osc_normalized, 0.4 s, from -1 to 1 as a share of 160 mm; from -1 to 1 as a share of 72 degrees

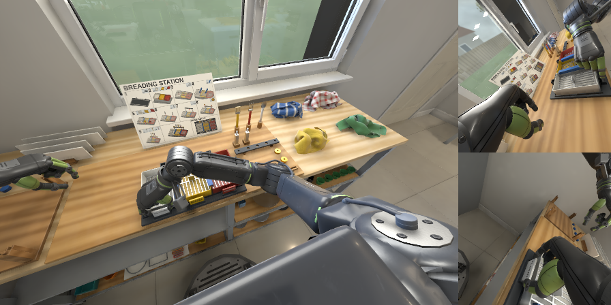R 353 122 872, 0 5 -100, -1 100 5, 29, tips 15 16 124, 15 75 125, 6 45 63, -10 43 56, -22 42 51. L 482 337 979, 14 -22 -97, -56 79 -26, 9, tips 15 -30 125, 16 -64 125, 6 -43 74, -10 -40 66, -21 -39 60. Base. Camera 96 -24 1372, 62 -23 -75, -35 -94 0

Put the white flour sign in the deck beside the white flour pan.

[-0.003, 0.017, -0.037, -0.023, -0.001, 0.001, 0.71, 0.000, 0.000, 0.000, 0.000, 0.000, 0.000, 0.000, 0.000, 0.000, 0.000, 0.000, 0.000, 0.000, 0.000, 0.000, 0.000, 0.000, 0.000, 0.000, 0.000, 0.000, 0.82, 0.000, 0.000, 0.000, 0.000, 0.000, 0.000, 0.000, 0.000, 0.000, 0.000, 0.000, 0.000, 0.000, 0.000, 0.000, 0.000, 0.000, 0.000]
